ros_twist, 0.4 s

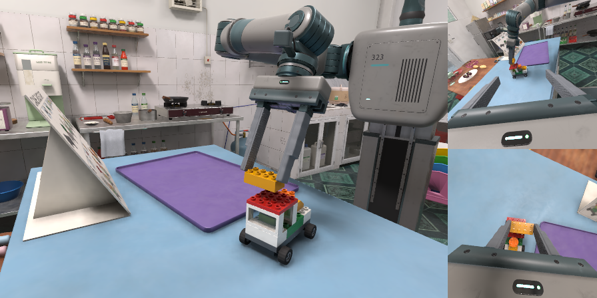R 743 -42 985, 44 1 -90, 2 -100 0, 62. L 562 305 1109, 25 -90 -35, -97 -20 -17, 128. Base. Camera 1102 204 1135, -70 -67 -26, -69 72 1

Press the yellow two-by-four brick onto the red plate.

right_twist: {linear: {x: 0.000, y: 0.026, z: -0.025}, angular: {x: 0.00, y: 0.00, z: 0.00}}
right_gripper: {position: 0.052}
left_twist: {linear: {x: 0.000, y: 0.000, z: 0.000}, angular: {x: 0.00, y: 0.00, z: 0.00}}
left_gripper: {position: 0.128}
cmd_vel: {linear: {x: 0.000, y: 0.000}, angular: {z: 0.000}}
